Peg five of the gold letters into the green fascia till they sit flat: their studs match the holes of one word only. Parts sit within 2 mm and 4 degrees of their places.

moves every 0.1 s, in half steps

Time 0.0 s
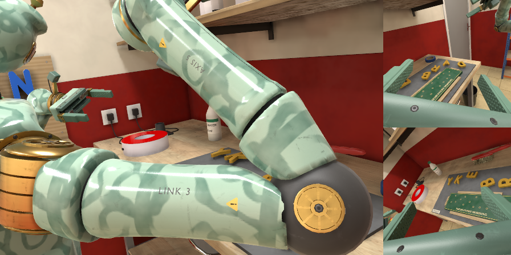C513 R504507401525534591582542462110e526539315 L434529465591507459459537416110e343585483

hold
B501502500
B505507500
L499500502 B510514500
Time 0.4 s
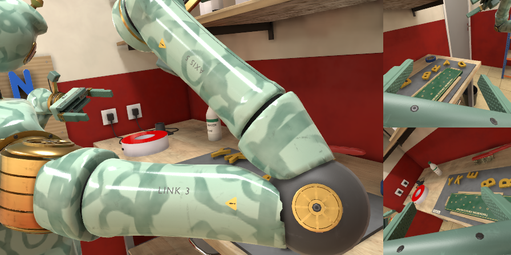C513 R503506403525534591582542462110e525539317 L434529467591507459459537416110e343585484

B515522500
B519529500
B523534499
R497498501 B526538499
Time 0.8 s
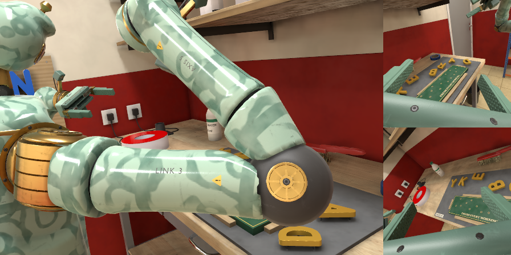C513 R501507418525534591582542462110e523539330 L432529482591507459459537416110e341585498

B529542499
B530545500
B531546500
B531545500
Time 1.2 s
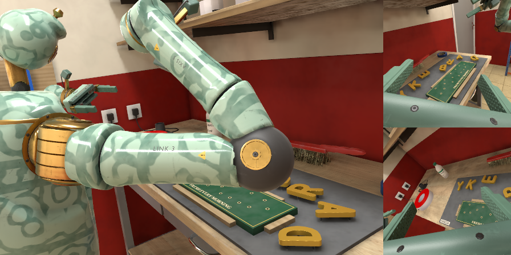C513 R498507440525534591582542462110e520539351 L428530505591507459459537416110e338585520

L499498497 B530543499
B527540499
B524536499
B521531500
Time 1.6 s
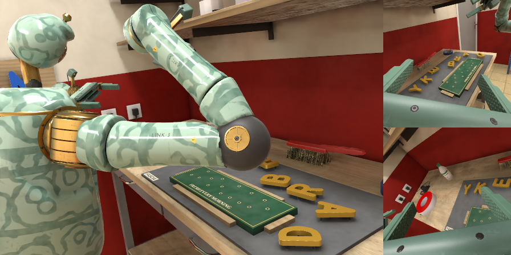C513 R495507460525534591582542461110e517539371 L426529524591507458459537417110e335584540

B517525500
B513519500
B508511500
hold
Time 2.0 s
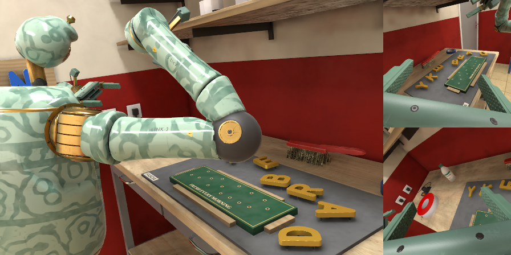C513 R494507468525534591582542461110e516539382 L425530533591507458459536416110e334584550

hold
R510506487500500500495
R521518482496498500491
R538536465491496499500e474548444
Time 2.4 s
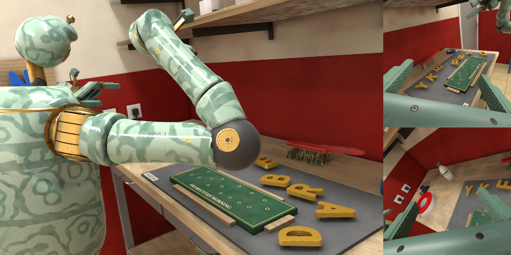C513 R497509465524536590583541462101e514541378 L425529532591507458459537416110e334584550

R553550446488494500495e463566442
R551564426483492501500e457578447
R543572416477490500500e456578456
R540576414473488497500e455566463
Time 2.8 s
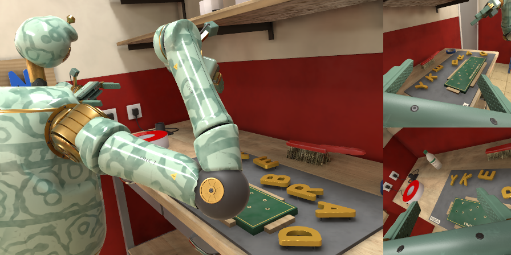C513 R507523450519547586585535462096e506557368 L425529532591507458459537417110e334585550

R543576416469488497500e456550461
R548576415468488499500
R550574416466488498500
R552574417467486496500
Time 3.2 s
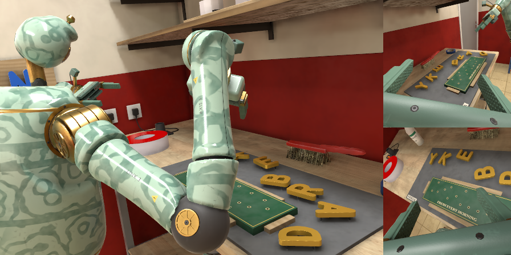C513 R517538432512565575590525463096e497565359 L425529532591507458459537417110e334585550

R554574418467486496500
R552574417467488496500
R552574417465488495500
R552576417468488494500
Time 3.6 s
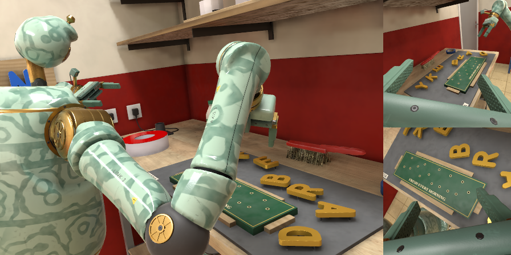C513 R527553415508580560594515468096e488564350 L425529532591507458459537417110e334585550

R554578418468488494500
R552580420471488494500
R549580422473488495500
R544584429475490494500
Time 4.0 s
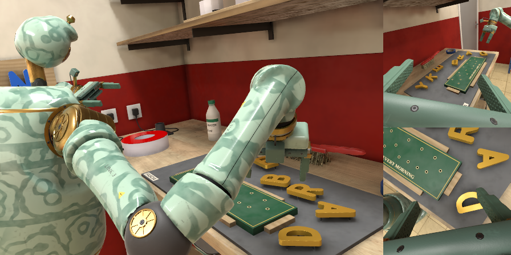C513 R538570399506590544597506475096e483560344 L425529532591507458459537417110e334585550

R542584437478492493500e485506493
R532576452483496497500
R520564468488498497500
R509548482492498497500
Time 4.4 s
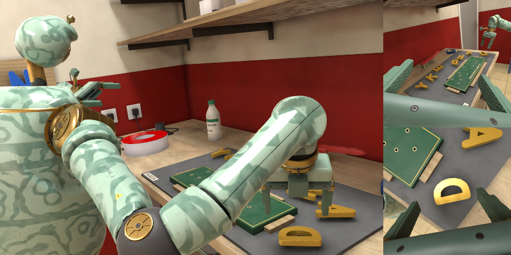C513 R544585390507594534598501478096e480561343 L425529532591507458459537417110e334584550

R503530492
R501514498
hold
hold
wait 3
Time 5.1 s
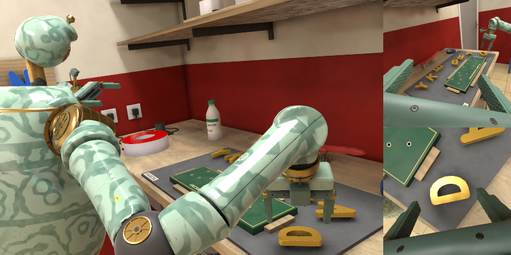C513 R544587390507594534598500479096e479563343 L425529532591507458459537417110e334584550

R500498500
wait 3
R501504503
R501512506
R504524509
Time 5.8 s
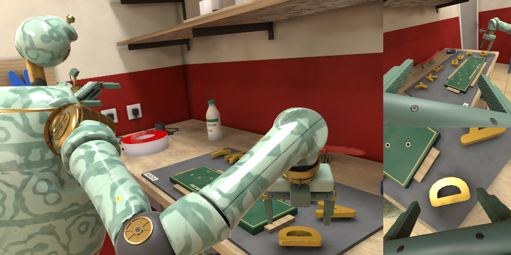C513 R544589391507594534598500479096e479563343 L425529532591507458459537417110e334584550

R504534512500498500500
R504536509
R503532507
R501526503
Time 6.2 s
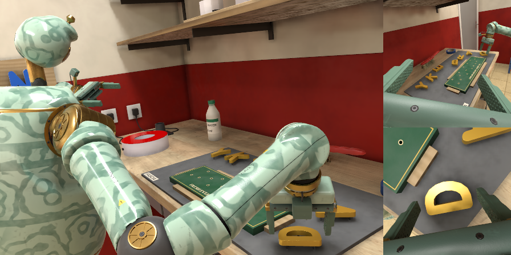C513 R545596392507594534598500479096e479566344 L425529532591507458459537417110e334584550

R499520502
R498512499
R500508500500500500460
R500502500500500500460
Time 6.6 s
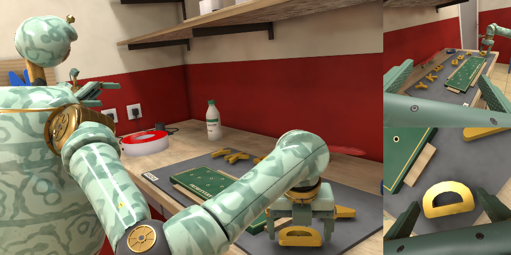C513 R545599393507594534598500479083e478567345 L425529532591507458459537417110e334584550

R500498500500500500460
R498496499500500500490
R498498499500500500490
R500498500500500500490
hold
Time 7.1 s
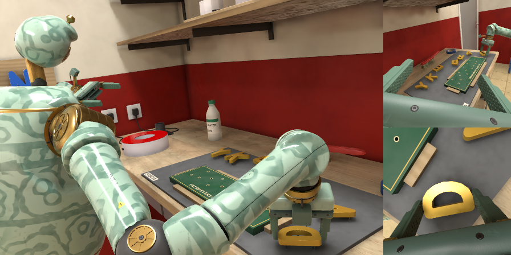C513 R545599392507594534598501479081e478567345 L425529532591507458459537417110e334584550

hold
hold
R498486499
R500472500501502498500
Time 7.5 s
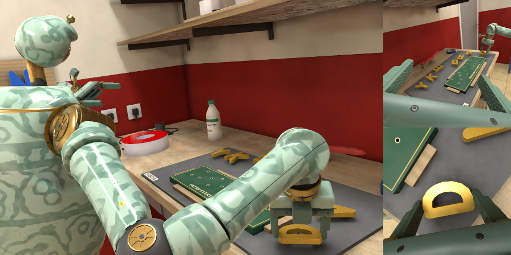C513 R545597392507594534598500479081e479567345 L425529532591507458459537417110e334584550

R496456510498516499500
R495446520500534500500e508502505
R492452535500556500500e509514512
R491466544500572500500e510512514
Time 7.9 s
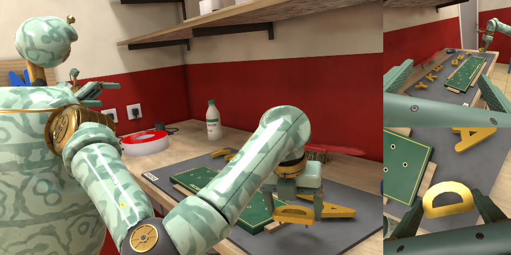C513 R544588398517594530587500451081e480567346 L425529532591507458459537417110e334585550

R490478546500580500500e511488502
R490486543500582500500e515472495
R490492539502584501500e524460499
R490494539502586501500e536452506
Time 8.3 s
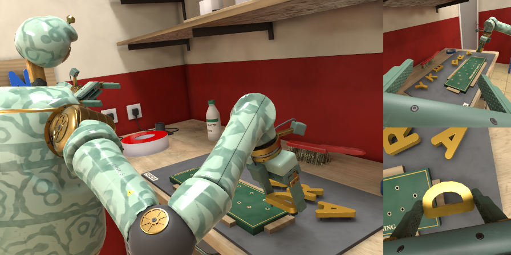C513 R542585407531594515545500410081e483562346 L425529532591507458459537417110e334585550

R488496535500586500500e545442511
R488496535500586500500e554426519
R487498536502584501500e561406531
R487500536500584500500
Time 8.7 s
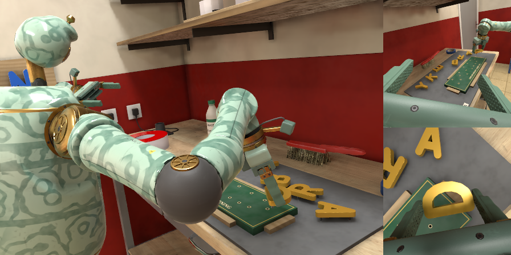C513 R540585415534594495486500401081e494547350 L425529532591507458459537416110e334584550

R484500533500586500500
R483500534501588498500e552352579
R479504541503584499500
R480512547502576501500
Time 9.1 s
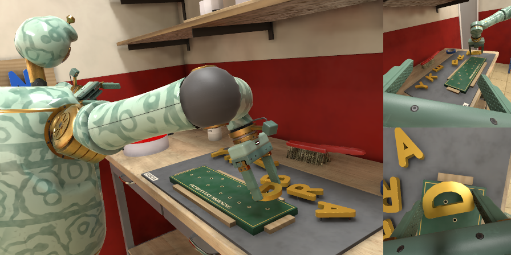C513 R536586423526594476432500427081e506518365 L425529532591507458459537416110e334585550

R484518542502564501500
R486522534502548501500
R491522518503528499500
R496520507
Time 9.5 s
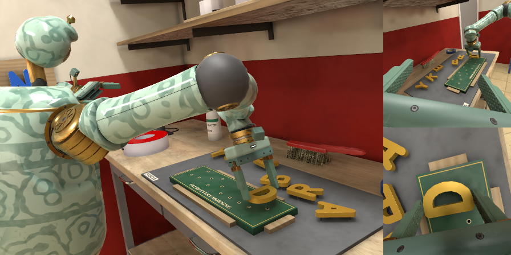C513 R534591429518594470414500450074e511514378 L425529532591507458459537416110e334584550

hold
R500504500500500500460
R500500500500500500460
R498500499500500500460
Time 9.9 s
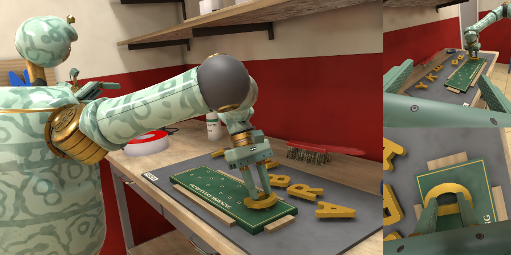C513 R534592429518594470413500450023e512515379 L425529532591507458459537416110e334585550

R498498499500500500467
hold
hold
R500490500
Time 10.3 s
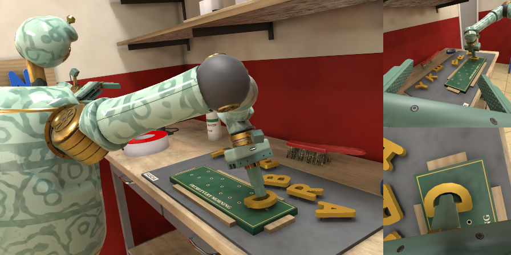C513 R534592429518594470413500450000e512515378 L425529532591507458459537417110e334585550

R498478499
R496464507
R492456514500502500540
R493470515500502500540
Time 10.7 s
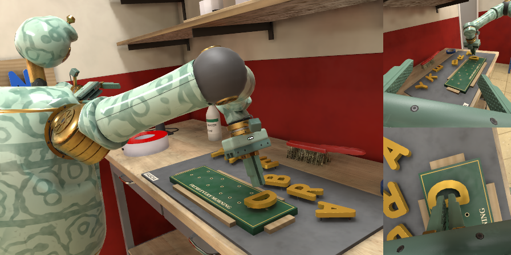C513 R533585431518594470413501450021e511512379 L425529532591507458459537417110e334585550

R496494510499502502540
R498506503499502502540
R499504502500500500540
R498500499500500500521
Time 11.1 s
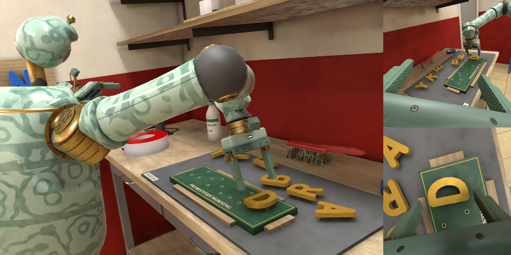C513 R532585432517594470413500451096e511511380 L425529532591507458459537417110e334585550

R498498499
hold
R502506497
R504514493
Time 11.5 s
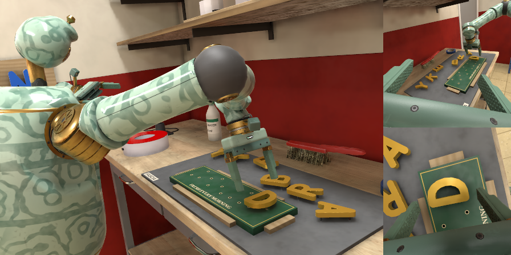C513 R533586432517594470413500451096e511511380 L425529532591507458459537417110e334585550

R505526489
R505534489
R503534492
R501528498
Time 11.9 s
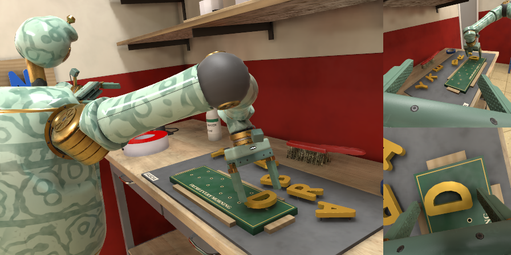C513 R534593430516594470413500451096e512514380 L425529532591507458459537417110e334585550

R500518500
R500510500503500499460
R500504500503500499460
R498500499500500500460
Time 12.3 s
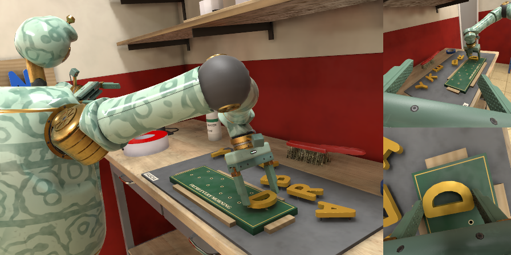C513 R534594430517594471413500451081e512515380 L425529532591507458459537417110e334584550

R498500499500500500490
R500500500500500500490
R500500500500500500490
hold
hold
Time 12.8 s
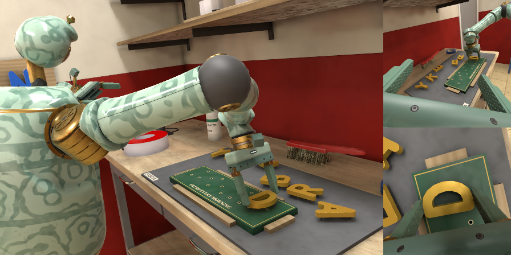C513 R534594430517594470413500451081e512515380 L425529532591507458459537417110e334585550

hold
R498490499
R498476499
R500456500500498500500
R501446498e490482486
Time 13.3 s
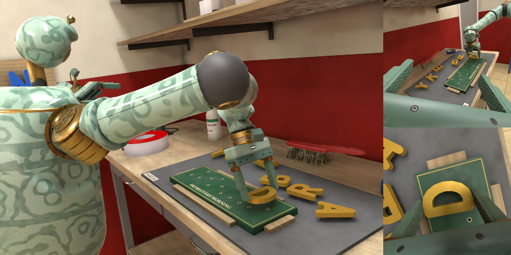C513 R534590430517594470413500451081e511513379 L425529532591507458459537417110e334585550

R499478497e496498491
R500520496
R502534497500498500500
R501522498
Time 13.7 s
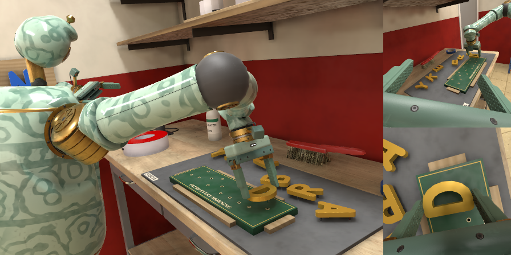C513 R534590429517594470413500450081e512514378 L425529532591507458459537416110e334584550

R497508501
hold
R500500500
hold
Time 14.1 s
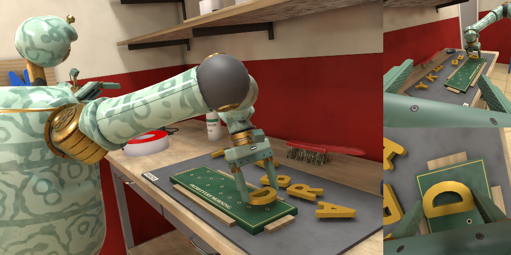C513 R534592429517594471414500450081e512515378 L425529532591507458459537417110e334584550

hold
hold
R498498499
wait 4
R498502503
R497506505500498500500
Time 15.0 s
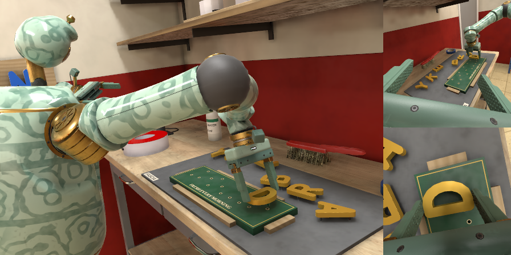C513 R534592429517594471413500450081e512515378 L425529532591507458459537417110e334584550

R496506507500496500500
R497506505
R499506502
R498506499
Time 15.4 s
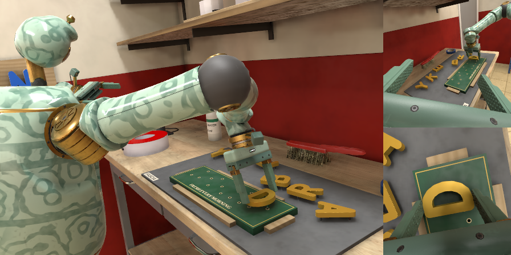C513 R533594430517594471414500448081e512515380 L425529532591507458459537417110e334584550

R498508499
R498508499
R500508500
R501512498
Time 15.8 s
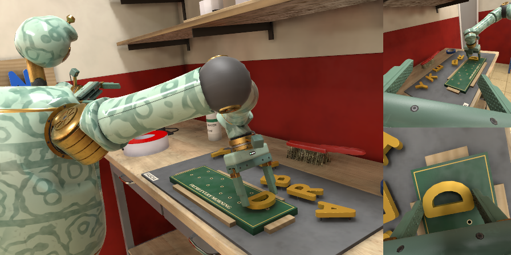C513 R533596430518594471414500448081e513516380 L425529532591507458459537417110e334584550

R500512500
R498510499
hold
hold
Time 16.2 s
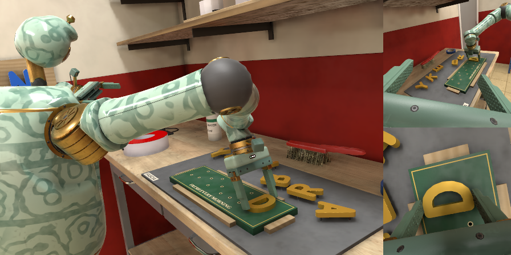C513 R533598431517594471414500448081e513516381 L425529532591507458459537417110e334584550

R501500498500500500510
R501500498500500500508
hold
R498500499
R498496499
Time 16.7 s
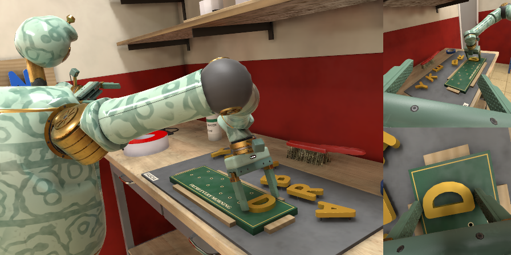C513 R533598430517594471414500448089e513516380 L425529532591507458459537417110e334584550

R498486499
R503470499500496500500
R512452496498488499500
R529442487498476499494
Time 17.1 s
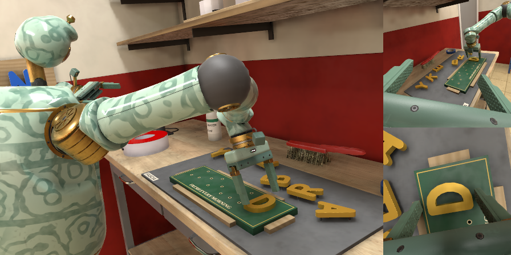C513 R534592430519594471416500445089e512514379 L425529532591507458459537417110e334584550

R551452478498460499500
R570470471498448499492e482510453
R578486469498442499500
R581496468499438497493
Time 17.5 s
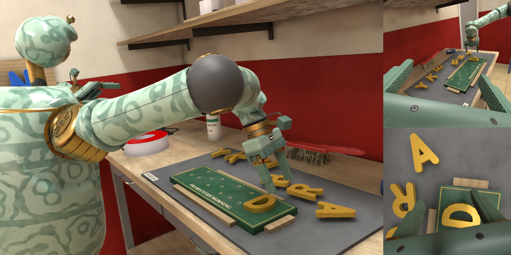C513 R547585425528594479440500420077e508515370 L425529532591507458459537417110e334585550

R578500469499440497500
R575504471499446497500
R565512475499456497500
R551518478499468497500
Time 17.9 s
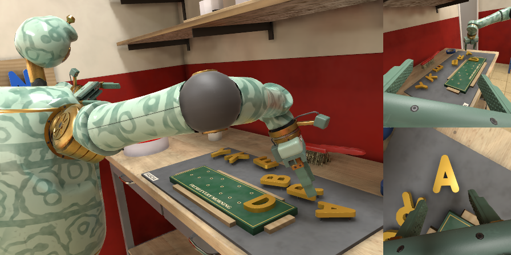C513 R563586418535593491474500403070e505520363 L425529532591507458459537417110e334585550

R528518489499484497500
R509516496499494497500
R500508500
hold
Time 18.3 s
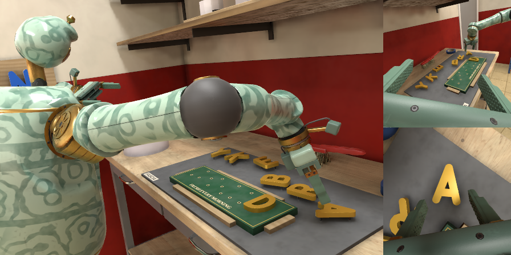C513 R566589417537593493482500402070e505522363 L425529532591507458459537417110e334585550

hold
R503508502
R510518504500498500500
R512528503
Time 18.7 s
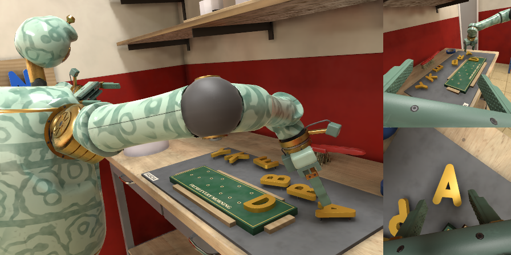C513 R567591417537593493482500402070e506522364 L425529532591507458459537417110e334584550

R512534503502496501500
R508532503
R502526501
R500518500
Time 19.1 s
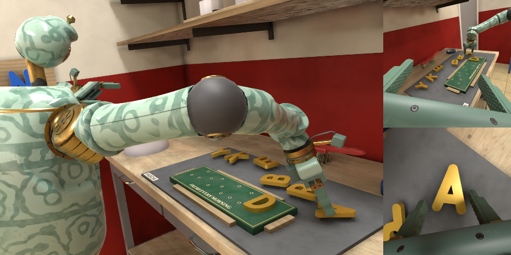C513 R569597418536593494484500401070e508522366 L425529532591507458459537417110e334584550

R498512499501500498460
R498502499501500498460
R498498499500500500460
R500498500500500500490
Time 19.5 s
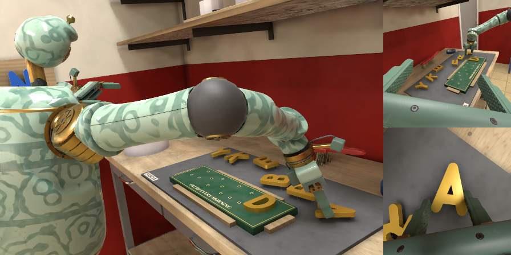C513 R569599418537593494484500401055e508523366 L425529532591507458459537417110e334585550

R500498500500500500490
R500498500500500500490
hold
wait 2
R498486499
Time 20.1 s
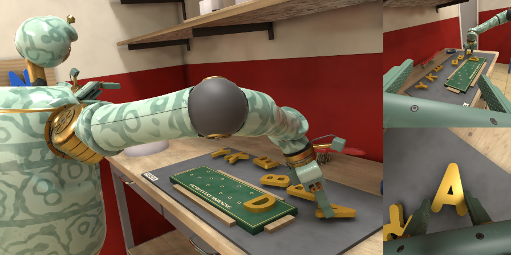C513 R569599418537593494484500401055e508523366 L425529532591507458459537417110e334585550

R494472501
R479452511500492500500
R460440522500480500500e484504473
R436446535500464500500e479514466
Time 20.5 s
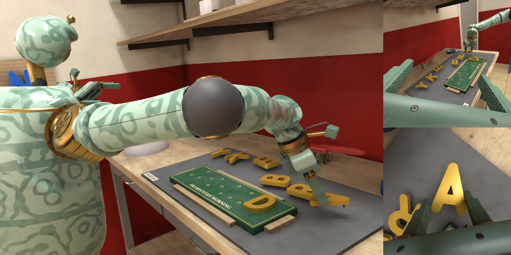C513 R565590420537593497490501400055e505522363 L425529532591507458459537417110e334584550

R415464546500452500500e478528463
R404482551500442500500
R404492551499438502500
R406498550499436502500
